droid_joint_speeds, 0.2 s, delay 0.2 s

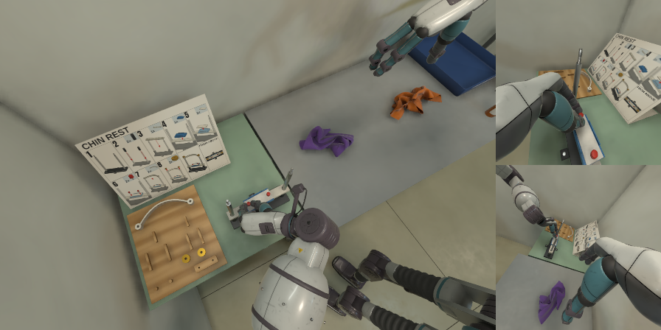R joints 86 82 -46 126 106 -72 -9, 514 -308 435, 0 0 -100, 59 81 0, 119, tips 21 -14 152, 30 130 154, 6 130 155. L joints 61 47 -71 129 4 -101 146, 621 153 122, 55 -28 -79, -43 -90 2, 0, tips 20 -42 154, 25 -70 156, 9 -55 84. Torso joints 506. Base. Camera 501 276 837, 28 -29 -91, -75 -66 -2

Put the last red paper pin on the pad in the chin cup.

[0.00, 0.00, 0.00, 0.00, 0.00, 0.00, 0.00, 0.00, 0.000, 0.000, 0.000, 0.000, 0.000, 0.000, 0.000, 0.000, 0.000, -0.01, 0.00, 0.00, -0.01, -0.01, 0.01, 0.00, 1.00, 0.000, 0.000, 0.000, 0.000, 0.000, 0.000, 0.000, 0.000, 0.000, 0.000, 0.000, 0.000, 0.00]
